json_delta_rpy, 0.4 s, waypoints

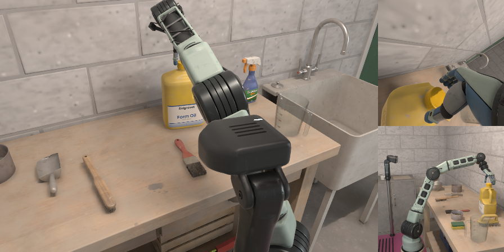R 917 -78 1160, -1 1 -100, 47 -88 -2, 68, tips 13 -1 104, 18 79 105, 3 80 105, -10 80 102, -23 80 90. Camera -76 411 1560, 75 -39 -54, -46 -89 1

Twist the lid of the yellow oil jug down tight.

{"arm": {"position": {"x": -5.6, "y": 6.1, "z": 12.3}, "rotation": {"roll": -0.1, "pitch": -0.7, "yaw": 52.8}, "grip": 0.85, "thumb": {"thumb_x": 0.1, "thumb_y": 0.0, "thumb_z": 0.0}, "index": {"index_x": -0.1, "index_y": 0.6, "index_z": -0.2}, "middle": {"middle_x": 0.0, "middle_y": -0.2, "middle_z": 1.0}, "ring": {"ring_x": 0.0, "ring_y": 0.3, "ring_z": 0.0}, "little": {"little_x": 0.0, "little_y": 1.0, "little_z": -0.3}}}
